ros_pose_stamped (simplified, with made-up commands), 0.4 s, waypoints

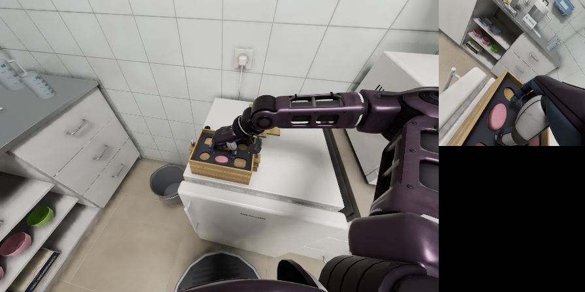R 433 -77 104, 0 0 -100, 42 91 0, 33, tips 12 8 104, 12 71 106, 6 36 57, -8 34 51, -18 33 46. Base. Camera 127 -15 514, 63 -11 -77, -17 -99 0
pose: {position: {x: 0.4326, y: -0.0771, z: 0.1039}, orientation: {x: -0.216, y: -0.976, z: -0.001, w: 0.000}}
gripper: {position: 0.0333}
thumb: {thumb_x: 0.0120, thumb_y: 0.0077, thumb_z: 0.1044}
index: {index_x: 0.0122, index_y: 0.0710, index_z: 0.1056}
middle: {middle_x: 0.0057, middle_y: 0.0362, middle_z: 0.0575}
ring: {ring_x: -0.0084, ring_y: 0.0338, ring_z: 0.0510}
little: {little_x: -0.0177, little_y: 0.0334, little_z: 0.0460}
base: {forward: 0.0000, left: 0.0000, turn_left: 0.000}

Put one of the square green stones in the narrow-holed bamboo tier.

pose: {position: {x: 0.4783, y: -0.1476, z: 0.1313}, orientation: {x: -0.237, y: -0.971, z: 0.000, w: 0.000}}
gripper: {position: 0.0309}
thumb: {thumb_x: 0.0126, thumb_y: 0.0093, thumb_z: 0.1043}
index: {index_x: 0.0126, index_y: 0.0688, index_z: 0.1055}
middle: {middle_x: 0.0057, middle_y: 0.0370, middle_z: 0.0627}
ring: {ring_x: -0.0084, ring_y: 0.0337, ring_z: 0.0549}
little: {little_x: -0.0172, little_y: 0.0330, little_z: 0.0497}
base: {forward: 0.0002, left: 0.0000, turn_left: 0.000}
